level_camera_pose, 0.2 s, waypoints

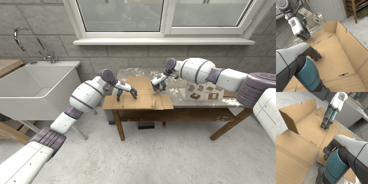R 172 568 620, 13 99 0, -99 13 0, 0, tips 24 30 133, 30 52 80, 8 50 80. L -92 570 539, 3 100 0, -98 3 -21, 119, tips 22 11 152, 30 -130 153, 6 -131 154. Base. Head 0 43. Camera 1361, 0 68 73, 100 0 0
R543642405513599500401513500000t500500500i500500500m500500500 L477642385503600500402503479119t500500500i500500500m500500500 B500500500 E500500

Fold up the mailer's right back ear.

R542648406503600500400503499000 L477645385501600499402501479118t497497500m501500501
